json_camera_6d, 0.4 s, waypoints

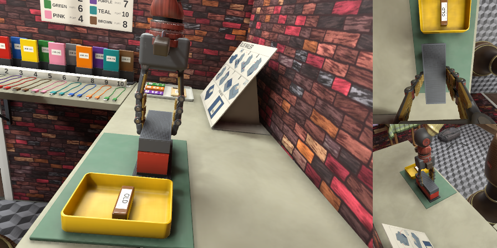R -60 -1 542, -12 93 35, -99 -10 -8, 57. Camera 286, 12 -93 -35
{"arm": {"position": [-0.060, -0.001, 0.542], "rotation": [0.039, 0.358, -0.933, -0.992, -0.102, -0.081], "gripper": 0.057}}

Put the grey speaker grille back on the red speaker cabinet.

{"arm": {"position": [-0.061, 0.009, 0.546], "rotation": [0.039, 0.358, -0.933, -0.992, -0.102, -0.081], "gripper": 0.045}}
